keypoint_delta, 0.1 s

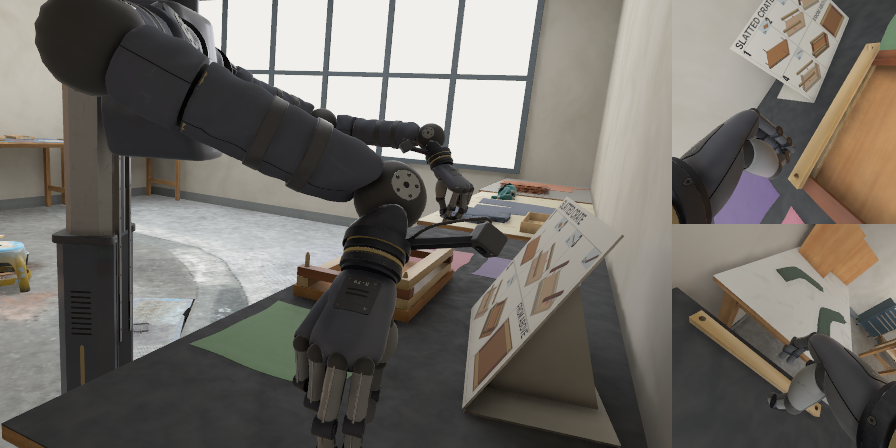R 37 258 391, 0 100 1, -36 1 -93, 56, tips 15 11 124, 24 82 125, 6 82 125, -10 40 66, -22 40 59. L 292 196 1193, 0 100 0, -56 0 83, 0, tips 14 -44 120, 24 -47 124, 3 -46 123, -10 -42 59, -21 -40 54. Base. Camera 1160, 1 19 98, 100 -8 0

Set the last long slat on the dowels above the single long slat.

R494524473509501498490500497t500500500r500500500l500500499 L500500500t504478488i496511494m500511493r500499499l500499499 B500500500
